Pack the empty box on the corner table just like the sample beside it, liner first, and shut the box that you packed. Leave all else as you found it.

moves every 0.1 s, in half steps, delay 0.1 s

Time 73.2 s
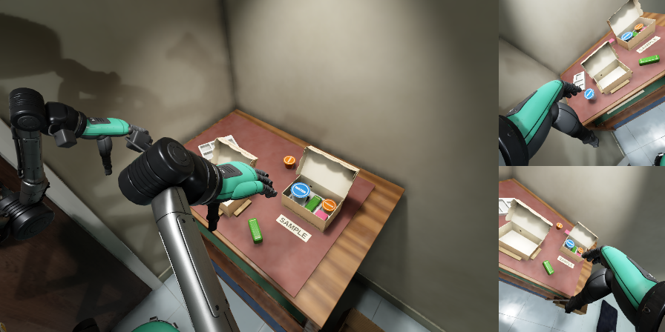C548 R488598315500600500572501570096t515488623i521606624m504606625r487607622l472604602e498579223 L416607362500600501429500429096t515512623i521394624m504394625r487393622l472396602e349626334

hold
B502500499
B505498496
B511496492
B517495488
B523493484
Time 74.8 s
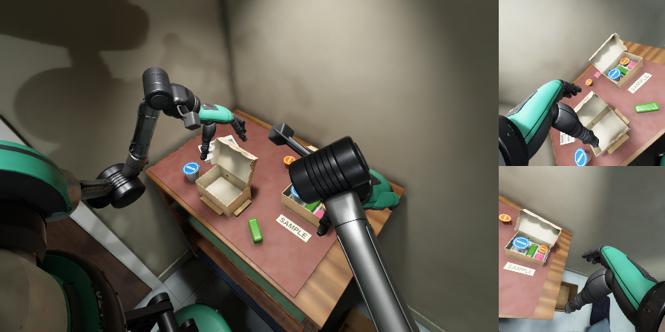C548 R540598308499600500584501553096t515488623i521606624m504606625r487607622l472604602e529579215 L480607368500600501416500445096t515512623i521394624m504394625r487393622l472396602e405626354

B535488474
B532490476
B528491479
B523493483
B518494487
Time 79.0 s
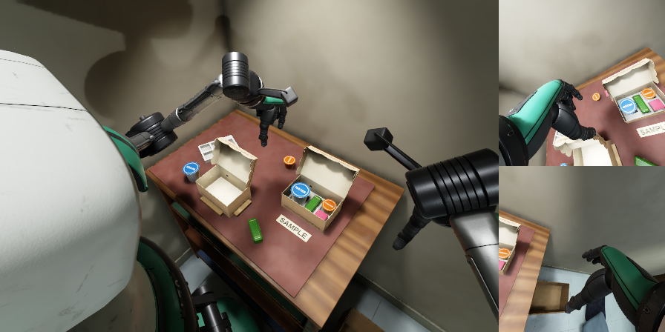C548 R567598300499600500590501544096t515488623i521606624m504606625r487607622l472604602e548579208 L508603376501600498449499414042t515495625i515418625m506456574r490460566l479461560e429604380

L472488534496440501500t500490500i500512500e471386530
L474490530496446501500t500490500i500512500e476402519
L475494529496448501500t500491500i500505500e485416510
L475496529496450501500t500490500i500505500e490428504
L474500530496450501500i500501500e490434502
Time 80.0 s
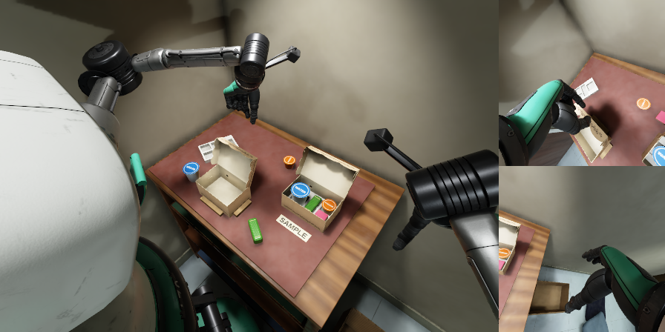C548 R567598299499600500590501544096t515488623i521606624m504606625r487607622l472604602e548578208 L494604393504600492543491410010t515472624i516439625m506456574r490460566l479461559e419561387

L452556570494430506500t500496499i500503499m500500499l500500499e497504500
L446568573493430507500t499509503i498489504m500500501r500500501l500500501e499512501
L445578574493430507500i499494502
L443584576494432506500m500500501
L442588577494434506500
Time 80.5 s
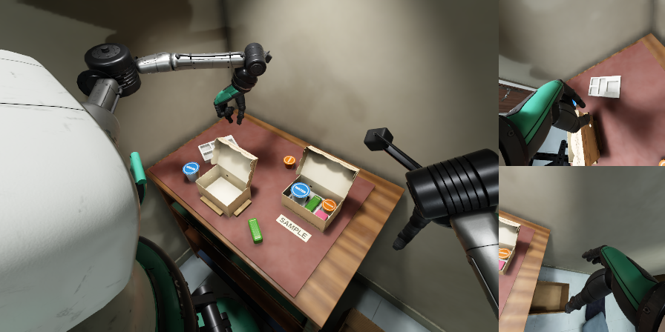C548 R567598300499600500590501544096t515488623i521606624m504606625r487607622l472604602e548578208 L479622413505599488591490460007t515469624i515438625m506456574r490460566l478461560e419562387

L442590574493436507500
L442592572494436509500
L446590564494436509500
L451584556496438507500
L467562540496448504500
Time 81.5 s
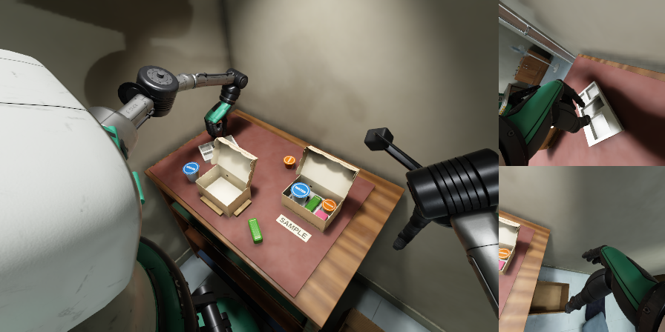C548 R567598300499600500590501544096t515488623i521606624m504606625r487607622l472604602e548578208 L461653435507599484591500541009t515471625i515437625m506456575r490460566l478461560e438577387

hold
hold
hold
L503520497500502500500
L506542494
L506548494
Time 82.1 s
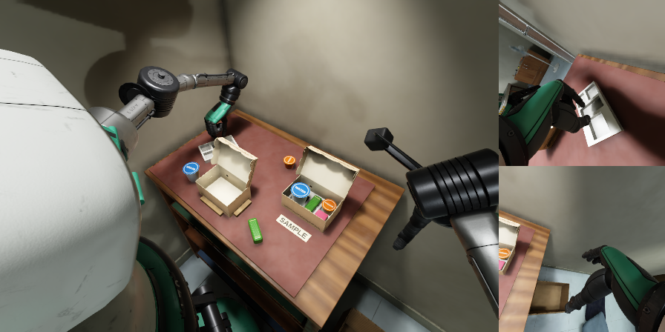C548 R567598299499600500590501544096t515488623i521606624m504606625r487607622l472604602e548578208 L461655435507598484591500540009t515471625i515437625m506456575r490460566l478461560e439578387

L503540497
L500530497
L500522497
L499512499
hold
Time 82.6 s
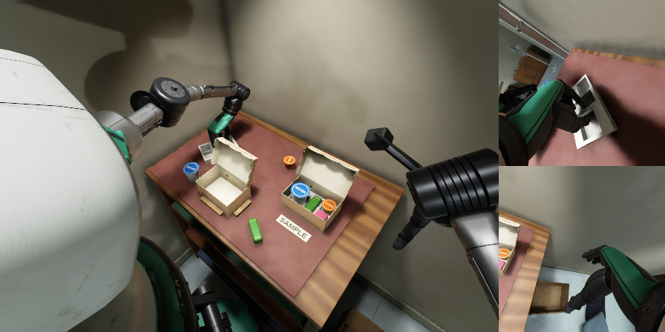C548 R567598300499600500590501544096t515488623i521606624m504606625r487607622l472604602e548578208 L461665434507598484592500540009t515471625i515437625m506456575r490460566l478461560e443584385

hold
Lt500496500i500503500
Lt500494500i500505500
Lt500494500
Lt500494500i501506500
Lt500495500i501506500
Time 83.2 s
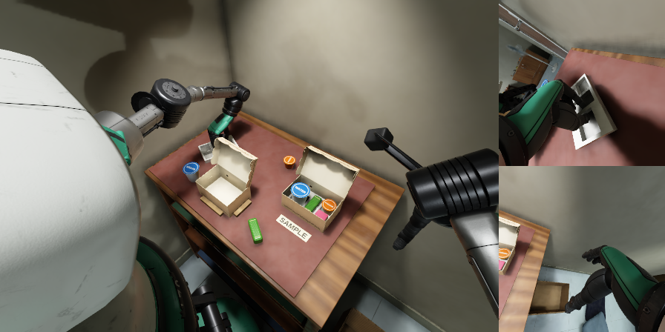C548 R567598300499600500590501544096t515488623i521606624m504606625r487607622l472604602e548578208 L461665434507598484592500540002t515466625i516441626m506456575r490460566l478461560e443585385

Lt500495500i501506500
Lt500497499i500503499
Lt501493497i501507497m500500498r500500498l501500498
Lt501490496i501509496m500500497r500500497
Lm500500497l501500497
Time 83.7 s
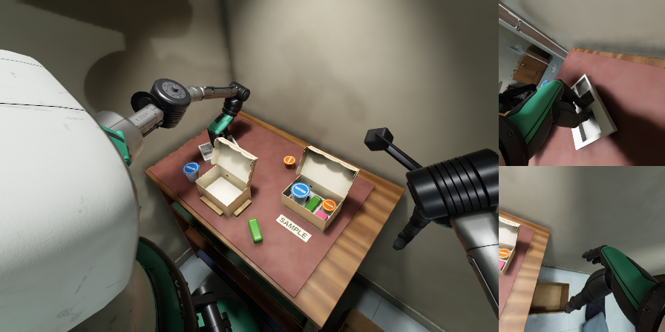C548 R567598300499600500590501544096t515488623i521606624m504606625r487607622l472604602e548578208 L461665434507599484592500540000t515463625i516444626m506456574r490460565l479461559e443585385

Lt501490497i502510497m500500497r500500497l501500497
Lm500500497r500500497
Lm500500497l501500498
L500496500m500500497r500500497l500500498
L500478503500502500500e493478504
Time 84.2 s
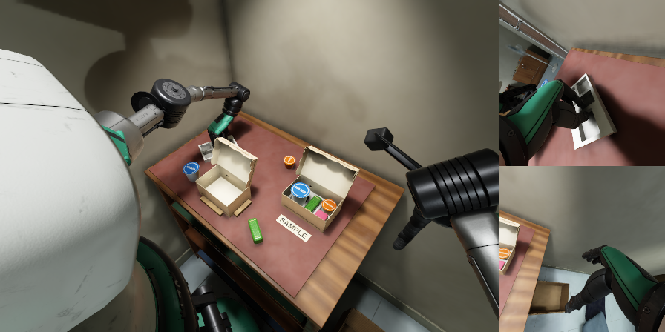C548 R567598300499600500590501544096t515488623i521606624m504606625r487607622l472604602e548578208 L461665434507598484592500540000t515463624i517444626m506456569r490460561l479461555e443585385

L497456506501508499500m500500497r500499497l500500498e476458513
L493442513503528494500
L488438519506550491500m500500497l500499498
L486444517510564490500
L487454510510568490500t502490497m500499497r499499499
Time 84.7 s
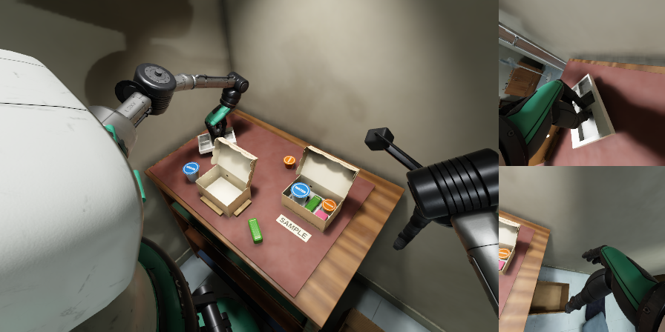C548 R567598300499600500590501544096t515488623i521606624m504606625r487607622l472604602e548578208 L460655437507599485598496521000t515462624i517444626m506456565r491459558l479461553e434574388

L490462502510570490500
L491466497510572490500l500499499
L493466493510572490500r500499499
L493468487510572490500
L494468483511572491500
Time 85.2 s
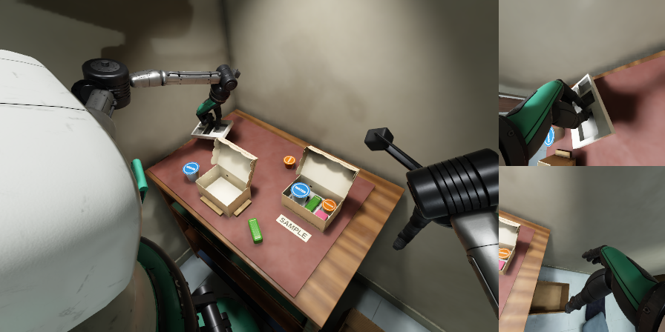C548 R567598300499600500590501544096t515488623i521606624m504606625r487607622l472604602e548578208 L458644438508599489590488458000t515462624i517444626m506455563r490459557l478459551e409570386

L494468480510570493500
L495470479510570493500
L495470476511572494500
L495470473511572494500
L497470472511572494500
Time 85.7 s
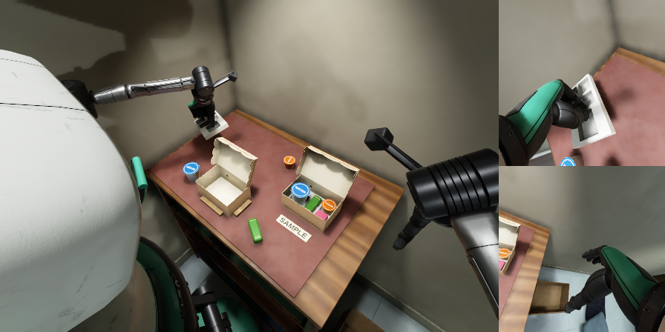C548 R567598300499600500590501544096t515488623i521606624m504606625r487607622l472604602e548578208 L456636433509599494545490411000t515462624i517444626m506455563r490458556l478459551e387577376

L498470467511572494500e435526440
L498470465511572494500e442526439
L499468463510570496500e451522441
L499468460511570497500e455514443
L501468459511572497500e464510448
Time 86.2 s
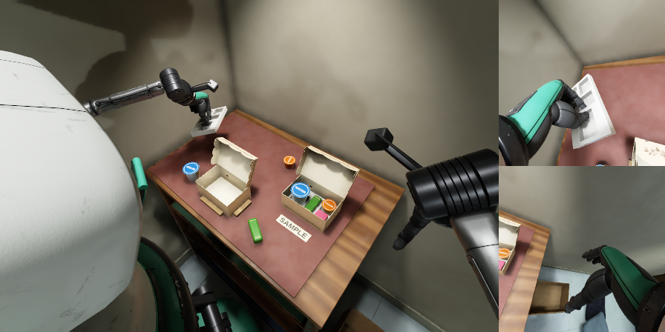C548 R567598300499600500590501544096t515488623i521606624m504606625r487607622l472604602e548578208 L456628425510600498482500402000t515462624i517444626m506455563r490458556l478459551e371583361

Re500508503 L499470458511572497500e470508454
L501466456511572497500e477504461
L502472452511572500500e484504471
L505468449511574500500e488508478
L505470446511574500500e497514486
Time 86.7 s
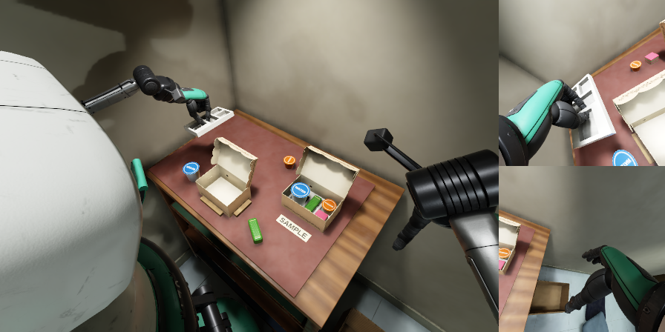C548 R567598300499600500590501544096t515488623i521606624m504606625r487607622l472604602e548579208 L456619414511599503427510433000t515462624i517444626m506455563r490458556l478459551e363584350

L503472445511572503500e500514494
L506472442511572503500e504510504
L508478438510574504500e512516514
L512476436511574503500
L510484432511574505500t503490497r500499500l500499500
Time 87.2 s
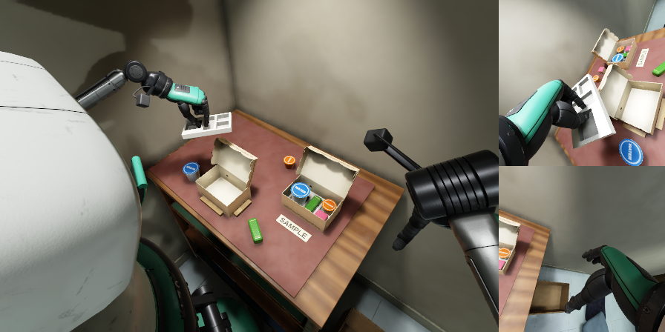C548 R567598299499600500590501544096t515488623i521606624m504606625r487607622l472604602e548579208 L457612399512599507401512493000t515462624i517444626m506455563r490458556l478459551e363588348

L512494428510572507500
L514512425510570507500e513500524
L516536426510564507500e510502518
L515570442509550506500e507502510
L511594457504534504500
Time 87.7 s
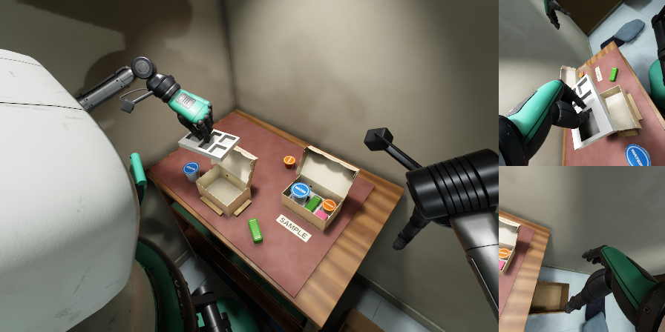C548 R567598300499600500590501544096t515488623i521606624m504606625r487607622l472604602e548579208 L461613381513599511415505553000t516462624i517444626m506455563r490457556l478458551e366588353

L505592477501520501500
L501576490501510501500
L500544497
L499518499
hold
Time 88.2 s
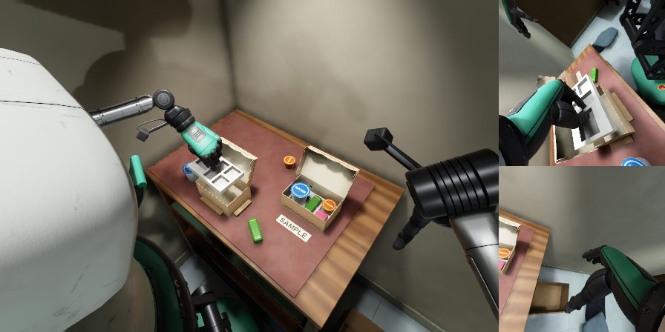C548 R567598300499600500590501544096t515488623i521606624m504606625r487607622l472604602e548579208 L463633375512599512426501568000t516462624i517444626m506455563r490457556l478458551e366587354

L500498500
hold
hold
hold
L504528507497500494500e503510500
L509556514494500492500e507516504
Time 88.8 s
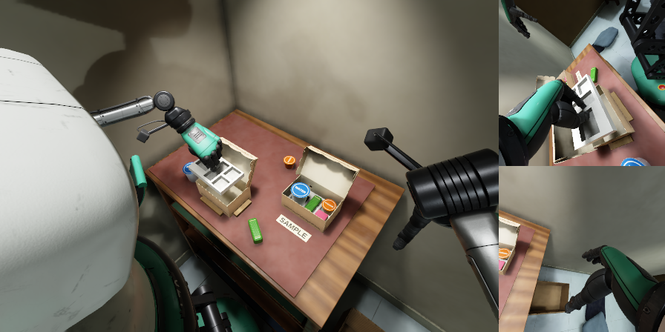C548 R567598300499600500590501544096t515488623i521606624m504606625r487607622l472604602e548579208 L463634375513598512426502568000t516462624i517444626m506455563r490457556l478458551e366587354

L509566514496500493500
L504560510
L500550503
L500540500
L500542500e501508501
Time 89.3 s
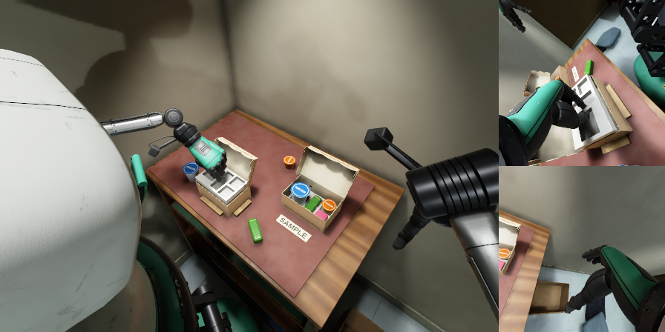C548 R567598300499600500590501544096t515488623i521606624m504606625r487607622l472604602e548579208 L465649378517598509427506568000t516462624i517444626m506455563r490457556l478458551e368589355

L500552500
L500554500t501492498i501511496
L500548500e507494513
L500538500e507488515
L497528500t501493498i501507498e504486513
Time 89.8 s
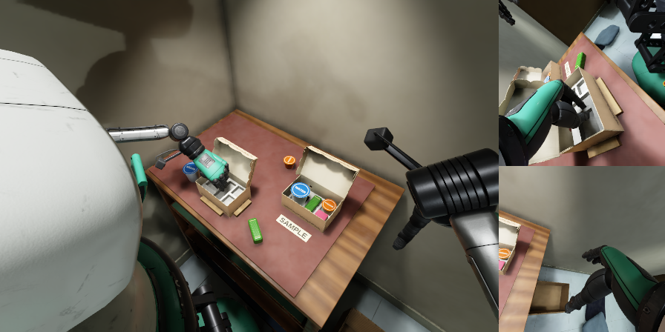C548 R567598300499600500590501544096t515488623i521606624m504606625r487607622l472604602e548579208 L465662378517598509427506568000t516463625i516445626m506455563r490457556l478458551e370589358

L497516500t501497499i501502499e503496506
L500504500t500500499i500499500e501500501
Lt500501500i500499500e501500501
Lt500502500i499498500
Lt500503500i499498500
Lt500505500i499494500m500500502r500501501l500501501
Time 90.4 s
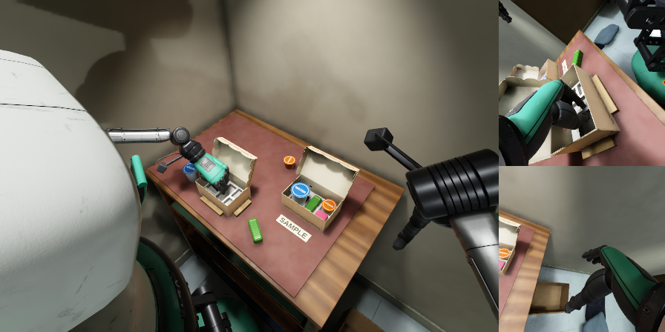C548 R567598300499600500590501544096t515488623i521606624m504606625r487607622l472604602e548579208 L464665378517598509427506568001t515465625i516442626m506455563r490457556l478458551e371588360

Lt500504500i500496500r500502504l500500503
Lt500502500m500501507l500501504
Lm500503506r500501507l501502506
Lm500501507
Lm500500505r500500504l501501502
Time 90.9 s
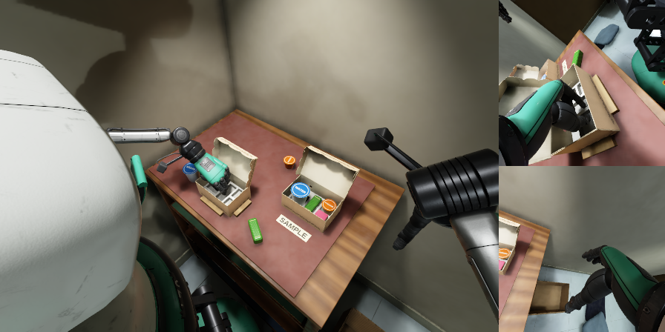C548 R567598300499600500590501544096t515488623i521606624m504606625r487607622l472604602e548579208 L464665378517598509427506568006t515469625i516438626m507457569r490459562l478460556e371588360

Lr500500502l500500502
Lm500500502r500500502
hold
L500496500
L500482500l501501501
L500464500
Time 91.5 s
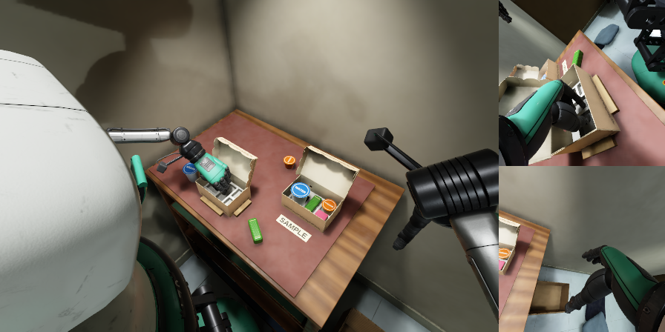C548 R567598300499600500590501544096t515488623i521606624m504606625r487607622l472604602e548579208 L464665378517598509427506568006t515469625i516438626m507457574r490459566l478460559e371588360

L500440497
L503422497
L508414494
L520412488e497498497
L539408482e510498515
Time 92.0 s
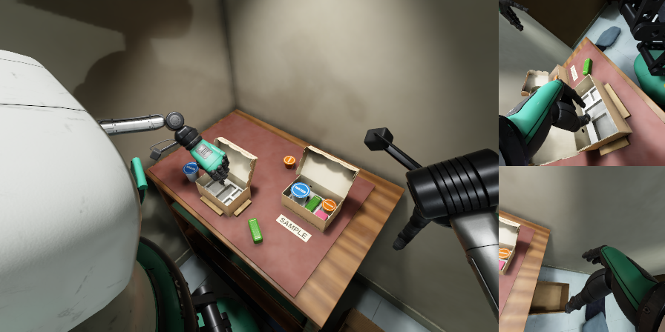C548 R567598299499600500590501544096t515488623i521606624m504606625r487607622l472604602e548579208 L465649377517598510426506567006t515469625i516438626m507457574r490459566l479461560e368585357

L558402478e526492536
L569404475e539482552
L575406475e548482557
L576410476
L570418476
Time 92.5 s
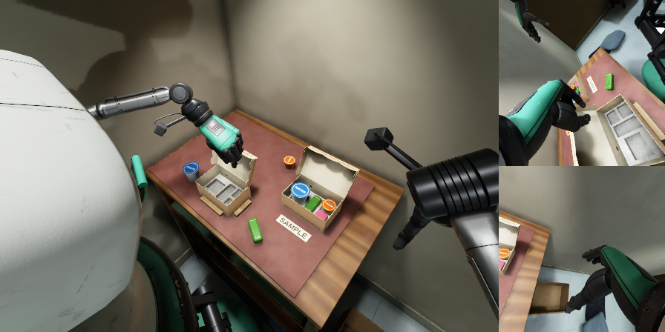C548 R567598300499600500590501544096t515488623i521606624m504606625r487607622l472604602e548579208 L480624371517598509426506568006t515469625i516438626m507457574r490459566l479461560e376582367

L556434479
L539452482
L520474488
hold
hold
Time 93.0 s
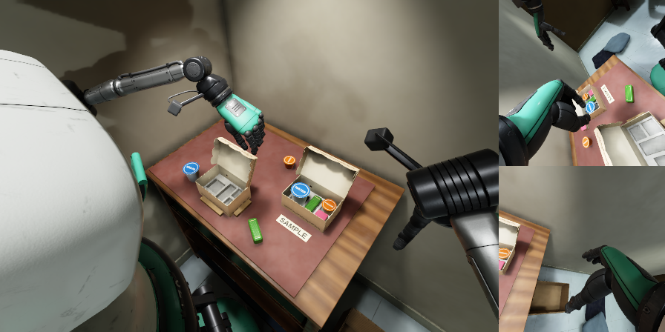C548 R567598300499600500590501544096t515488623i521606624m504606625r487607622l472604602e548579208 L493609366517598509426506567006t515469625i516438626m507457574r490459566l479461560e387576377

hold
hold
L502500507503500500500
L505498521510504501500
L509494537517508503500
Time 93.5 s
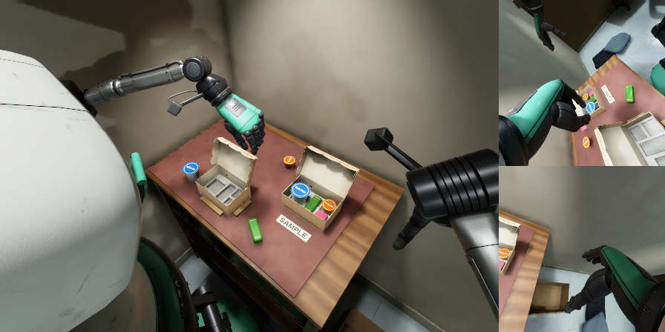C548 R567598300499600500590501544096t515488623i521606624m504606625r487607622l472604602e548579208 L493609367517598510426506567006t515469625i516438626m507457574r490459566l479461560e387576377

L515490548521510504500
L521486556525514502500e531472519
L528482563530518504500
L536476566531522502500
L543474564531524502500e558482523
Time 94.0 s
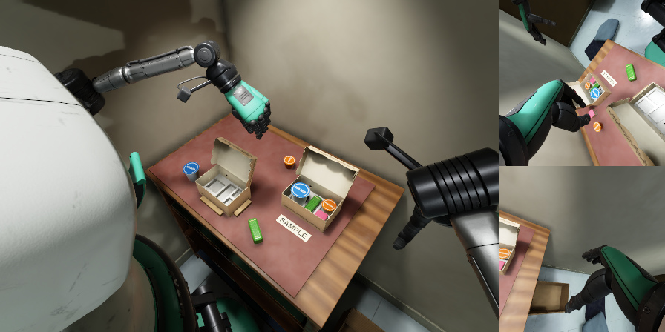C548 R567597300500600500590500544096t515488623i521606624m504606625r487607622l472604602e548578208 L497606381517595527434490575006t515469625i516438626m507457574r490459566l479461560e395571381

Re501506501 L553472560530528501500e567494523
Re501502501 L563476556527530501500e575506523
L572482553524534498500e584516520
L571494544515534496500e588530516
L563506536507532496500e581542509
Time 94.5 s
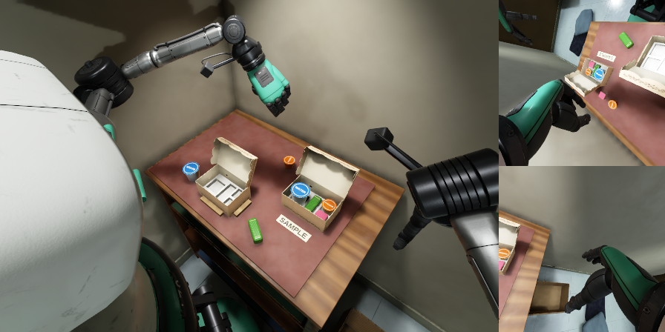C548 R567598300500600500590500544096t515488623i521606624m504606625r487607622l472604602e548579208 L512599397525586544455470584006t515469625i516438626m507457574r490459566l479461560e413570387

L556524532501528496500e574552502
L544544529496526496500e564562495
L532560525489522497500e555568489
L522574521483518497500e545572482
L509586517480514497500e535572478
